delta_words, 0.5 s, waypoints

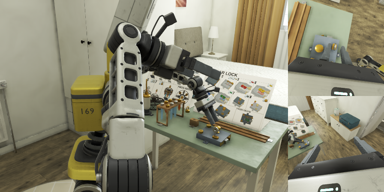R 142 161 600, 89 42 20, 31 -22 -92, 110. L 346 534 1105, 44 82 -38, -65 0 -76, 30. Base. Camera 652, 0 34 94, 100 0 0

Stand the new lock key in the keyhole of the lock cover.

R right 0 L left 1 up 23 away 2 tipaway 0 B500500500
